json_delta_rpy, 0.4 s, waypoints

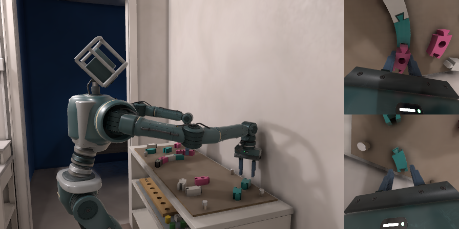R 571 -463 71, 0 0 -100, -44 90 0, 44. L 580 9 56, 1 -1 -100, 66 75 0, 32. Base. Camera -369 -1279 512, 54 83 -14, 84 -54 0

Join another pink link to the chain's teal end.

{"right": {"position": {"x": 0.0, "y": -0.1, "z": -0.1}}, "left": {"position": {"x": -1.6, "y": 0.8, "z": -23.0}, "rotation": {"roll": 0.0, "pitch": 0.0, "yaw": 0.5}, "grip": 0.20}}
